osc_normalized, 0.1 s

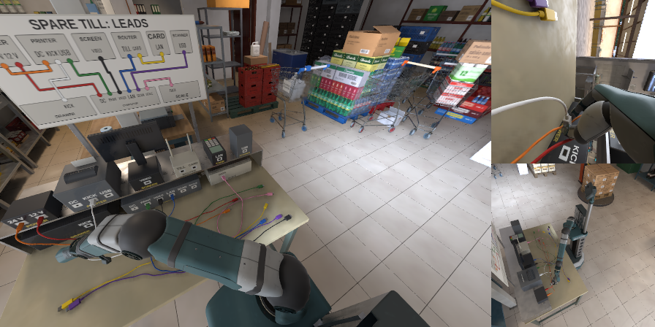R 577 603 60, 74 8 -66, -9 100 2, 1, tips 15 33 124, 16 58 125, 6 40 69. Base. Head -28 42. Camera 14 134 766, 65 -35 -67, -47 -88 0

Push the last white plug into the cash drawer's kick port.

[0.046, 0.008, -0.009, 0.000, 0.000, 0.000, 1.00, 0.000, 0.000, 0.000, 0.000, 0.000, 0.000, 0.000, 0.000, 0.000, 0.000, 0.000, 0.000, 0.000, 0.000]
